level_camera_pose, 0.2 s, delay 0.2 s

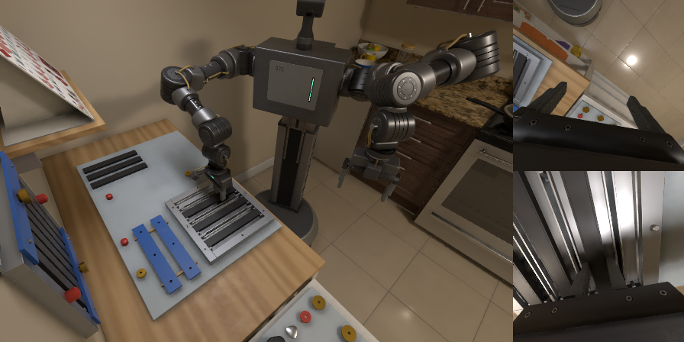R -111 730 680, 1 100 0, -65 1 76, 30. L 320 502 502, 0 100 0, 91 0 -41, 110. Base. Camera 1621, 3 66 75, 100 -4 0
R472682420501600500435501576030 L580625375500600500591500459110 B500500500

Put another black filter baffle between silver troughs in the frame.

R472680420500600500435501576041
